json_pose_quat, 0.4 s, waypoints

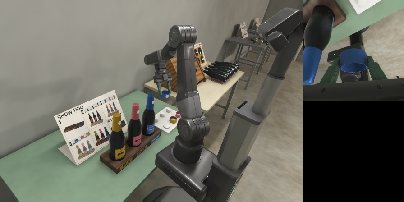R 393 -170 1020, -55 20 -81, -34 -94 0, 57. Base. Camera -273 687 1609, 57 -63 -52, -70 -71 9
{"arm": {"position": [0.393, -0.170, 1.020], "rotation": [0.053, -0.936, 0.166, 0.305], "gripper": 0.057}, "base": [0.000, 0.000, 0.000]}

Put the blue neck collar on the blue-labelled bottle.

{"arm": {"position": [0.401, -0.116, 1.094], "rotation": [0.011, -0.949, 0.041, 0.312], "gripper": 0.047}}
